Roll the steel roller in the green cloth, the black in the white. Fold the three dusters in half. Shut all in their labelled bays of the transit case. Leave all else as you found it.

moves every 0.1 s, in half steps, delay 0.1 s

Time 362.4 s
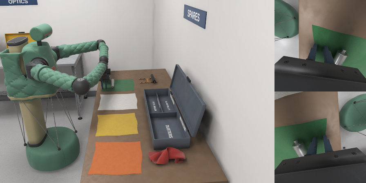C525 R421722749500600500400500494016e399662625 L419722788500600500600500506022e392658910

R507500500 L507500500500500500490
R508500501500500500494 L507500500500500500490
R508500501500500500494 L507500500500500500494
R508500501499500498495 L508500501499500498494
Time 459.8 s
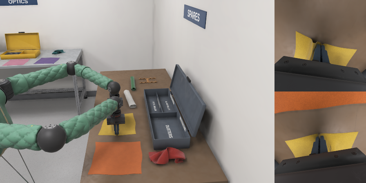C525 R463722570500600500401500489003e405649459 L457722629500600499599500511003e361658712

R499476498 L497474500
R499462498 L499462498
R496448498 L499448498
R496440498e500480510 L496440498
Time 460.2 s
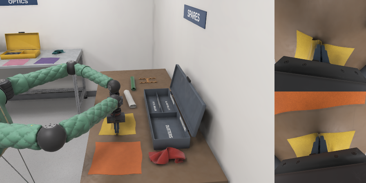C525 R464718570500600500401500489003e404647459 L457718629500600500599500511003e361656712

R496436498e501474514 L496434498
R496434498 L496434498
R495434496 L496434498e509476488
R493434498 L493436498e509476488
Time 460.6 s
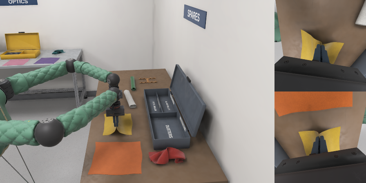C525 R463705570500600500401500489003e403639458 L457704629500600499599500511003e360650712

R490432497500502500500 L493432498e507476490
R488438497 L490436497501502502500
R488446497 L492444499
R490458497 L493456498
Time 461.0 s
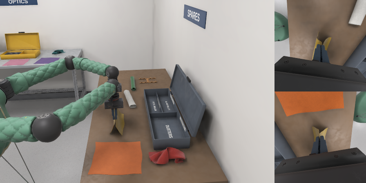C525 R462693570500600500401500490003e402634458 L456693629500600500599500510003e360645711

R493470498 L495470496
R495480496 L495480496
L496490498
R499494498500502500500
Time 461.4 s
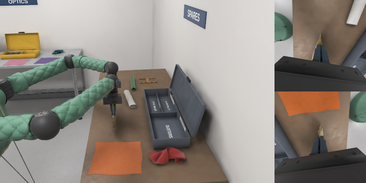C525 R460687570500600500401500489003e401632457 L455687628499600500600501510003e360643711

hold
hold
hold
hold
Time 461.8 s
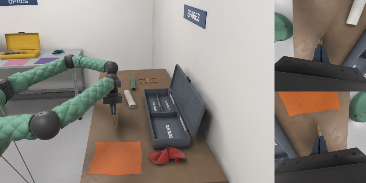C525 R461686570500600500400500490003e401632457 L455686628499600500600501510003e360643711

hold
hold
hold
hold
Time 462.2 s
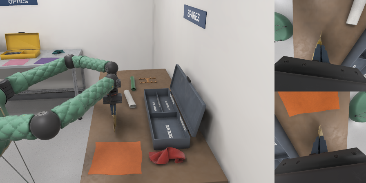C525 R461686570500600500400500490003e401632457 L455686628499600500600501510003e360643711

hold
hold
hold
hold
